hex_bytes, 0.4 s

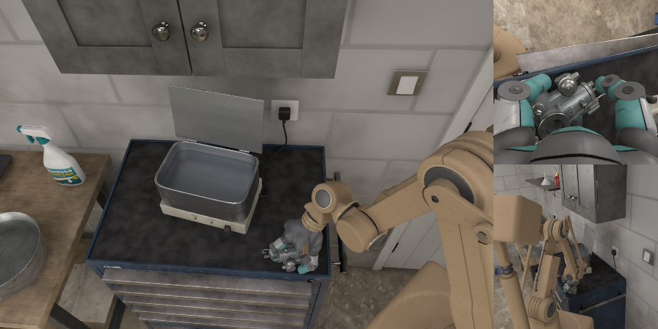R 70 922 422, -44 86 -27, -70 -14 70, 69, tips 0 -49 120, 36 21 120, -38 22 120. Camera 956, -4 78 62, 100 5 0

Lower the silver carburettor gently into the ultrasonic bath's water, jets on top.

8007FF800800800800B098008AB7B572F78877B92575877E
